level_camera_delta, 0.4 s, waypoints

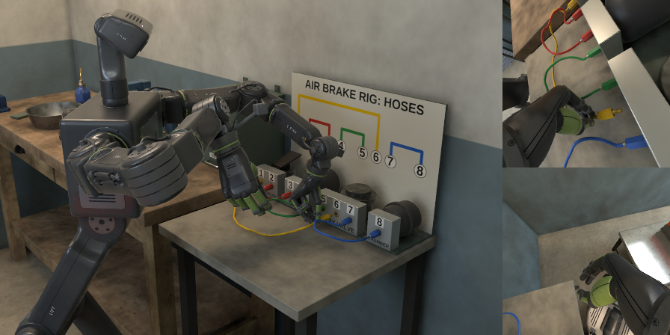R 21 526 1171, 43 80 41, 10 41 -91, 16, tips 15 31 125, 23 62 125, 6 62 126, -10 40 66, -22 39 59. L 176 754 1553, 26 92 -29, 75 -38 -54, 0, tips 15 -38 125, 25 -53 126, 7 -52 126, -10 -43 56, -22 -42 51. Base. Camera 816, 0 36 93, 100 1 0

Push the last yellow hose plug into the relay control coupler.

R500500500500500500501t500500500i501501501m500500500r500500500l500500500 L501502500500500500500t507449467i491528485m496524484r500500500l501501501 B500500500
